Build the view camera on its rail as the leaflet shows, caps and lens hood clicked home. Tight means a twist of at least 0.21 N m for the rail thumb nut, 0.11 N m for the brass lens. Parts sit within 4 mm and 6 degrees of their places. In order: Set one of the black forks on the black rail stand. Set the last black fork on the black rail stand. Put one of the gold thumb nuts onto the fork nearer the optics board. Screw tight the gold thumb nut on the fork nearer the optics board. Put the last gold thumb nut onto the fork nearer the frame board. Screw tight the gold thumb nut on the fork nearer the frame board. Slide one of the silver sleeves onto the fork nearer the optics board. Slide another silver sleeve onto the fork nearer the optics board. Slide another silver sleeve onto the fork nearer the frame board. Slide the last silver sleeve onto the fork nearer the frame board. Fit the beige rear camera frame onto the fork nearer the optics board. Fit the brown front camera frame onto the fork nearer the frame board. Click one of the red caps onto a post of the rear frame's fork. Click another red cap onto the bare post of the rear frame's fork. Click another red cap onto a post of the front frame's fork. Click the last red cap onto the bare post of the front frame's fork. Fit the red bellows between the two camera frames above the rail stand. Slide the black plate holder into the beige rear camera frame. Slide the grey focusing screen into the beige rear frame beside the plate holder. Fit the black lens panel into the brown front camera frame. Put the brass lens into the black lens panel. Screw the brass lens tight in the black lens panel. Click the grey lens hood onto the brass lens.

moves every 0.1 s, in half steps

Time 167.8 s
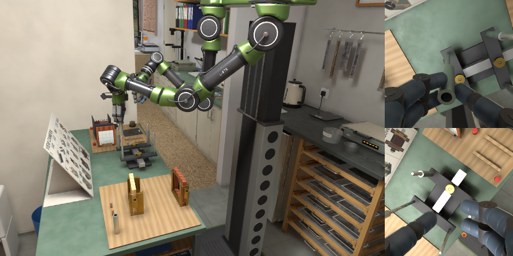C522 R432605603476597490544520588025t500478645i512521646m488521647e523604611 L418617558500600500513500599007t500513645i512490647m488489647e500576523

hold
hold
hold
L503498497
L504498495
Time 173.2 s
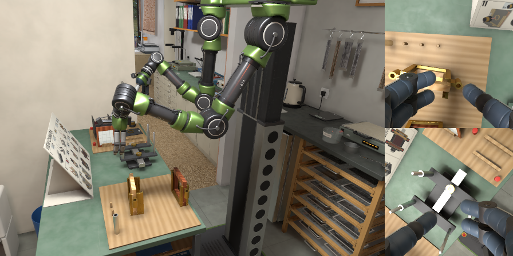C522 R433605603476597490544520588025t500478645i512521646m488521647e523604611 L431621490488599495465501594029t500524645i512477647m488477647e523593497

L532504336496466509500
L533516339496466509500
L533536345494468509500
L528568360494470509500
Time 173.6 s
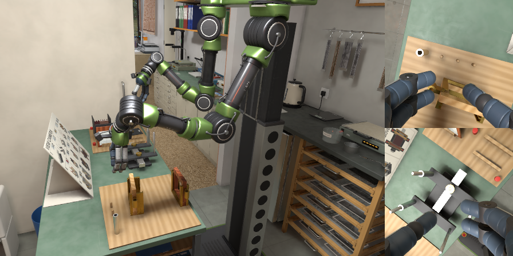C522 R433605603476597490544520588025t500478645i512521646m488521647e523604611 L437625459484598490446500584029t500524645i512477647m488477647e528594490

L523602384495474507500
L517624416495478507500
L510632448496482505500
L506616474496486505500
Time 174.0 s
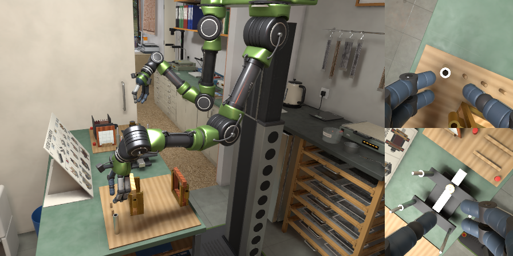C522 R433605603476597490544520588025t500478645i512521646m488521647e523605611 L439645445483597486435499576029t500524645i512477647m488477647e532596487

L504586491497490503500
L503552499
L501526503
hold
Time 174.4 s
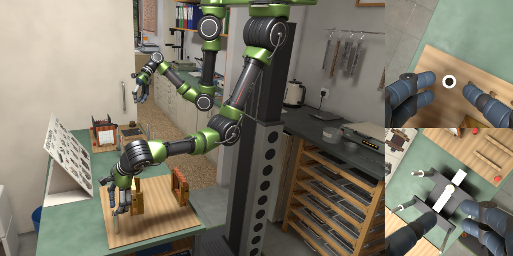C522 R433605603476597490544520588025t500478645i512521646m488521647e523604611 L439654444482597484433500574029t500524645i512477647m488477647e534596487

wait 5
L501498503
hold
hold
hold
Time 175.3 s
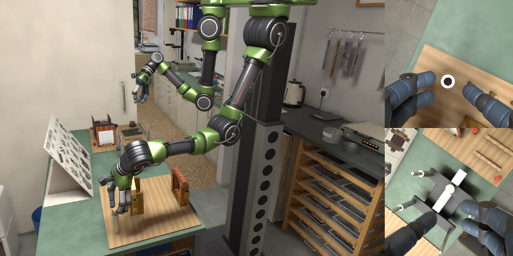C522 R433605603476597490544520588025t500478645i512521646m488521647e523604611 L439655445482597484433500574029t500524645i512477647m488477647e534596487

L500510500
L500522500497500501500
L499534497
L497540497
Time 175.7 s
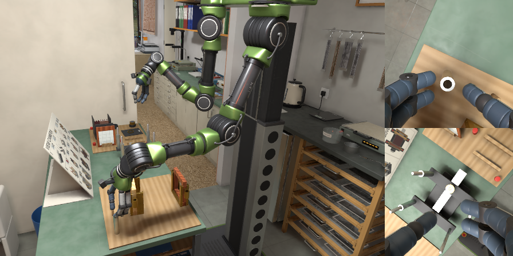C522 R433605603476597490544520588025t500478645i512521646m488521647e523604611 L439658444482597483433500574029t500524645i512477647m488477647e533596487

L499536497500500500500
L499528497t500496500i500505500m500505500
L501516498t500495500m500506500
Li500505500
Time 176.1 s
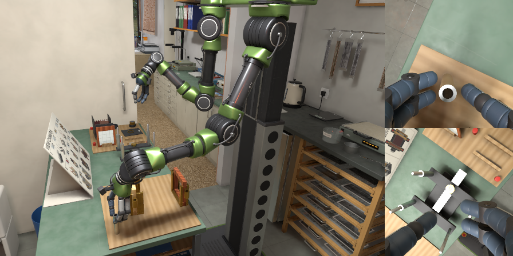C522 R432605603476597490544520588025t500478645i512521646m488521647e523604611 L438663444482597483433500574024t500521645i512480647m488480647e532595487

Lt500495500i500506500m500506500
Lt500495500i500506500m500506500
Lt500495500i500506500m500506500
Lt500495500i500506500m500506500
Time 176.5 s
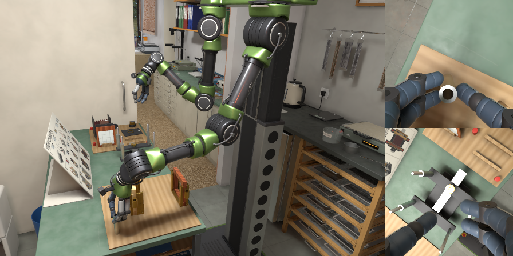C522 R433605603476597490544520588025t500478645i512521646m488521647e523604611 L438664444482597483433500574012t500516645i512486647m488487647e532595486

Lt500495500i500506500m500506500
Lt500501500i500506500m500501500
Lt500497499i500502499m500503499
L502500501t500493497i500504497m500506497
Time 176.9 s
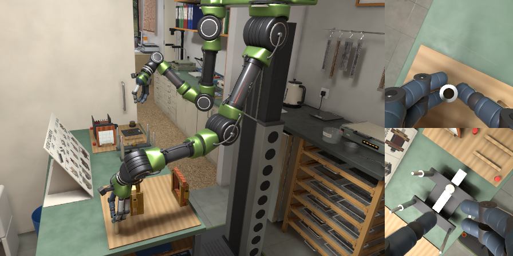C522 R433605603476597490544520588025t500478645i512521646m488521647e523604611 L438663444482597483433500574009t500516646i512490648m488488648e532595486

Lt500489496i500505497m500507497
Lt500492497i500504498
hold
L502496501
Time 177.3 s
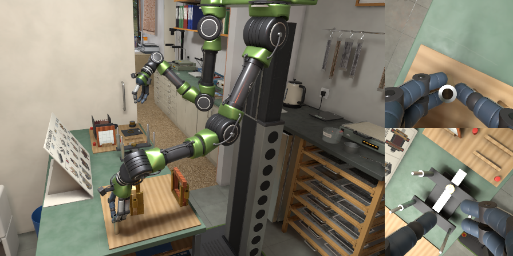C522 R433605603476597490544520588025t500478645i512521646m488521647e523604611 L438664444482597483433500574007t500514645i512490647m488489647e532595486

L502486501i500505498
L501472503
L500454504
L497438512500502500500
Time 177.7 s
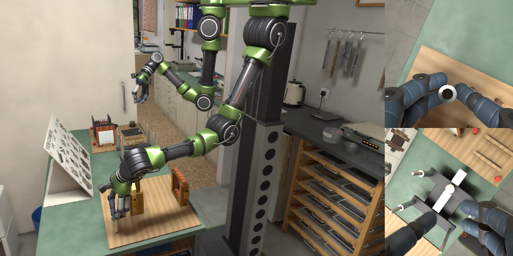C522 R433605603476597490544520588025t500478645i512521646m488521647e523605611 L438660444482597483433500574007t500514645i512490647m488489647e532596487

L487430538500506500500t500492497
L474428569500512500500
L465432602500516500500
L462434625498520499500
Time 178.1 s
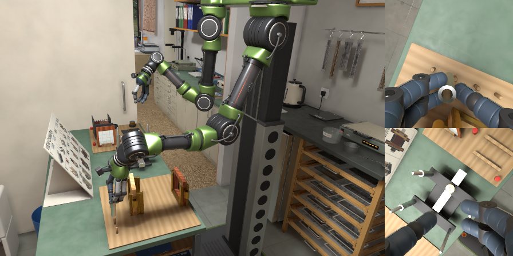C522 R433605603476597490544519588025t500478645i512521646m488521647e523604611 L434648454481597484437500578007t500513645i512490647m488489647e532596490

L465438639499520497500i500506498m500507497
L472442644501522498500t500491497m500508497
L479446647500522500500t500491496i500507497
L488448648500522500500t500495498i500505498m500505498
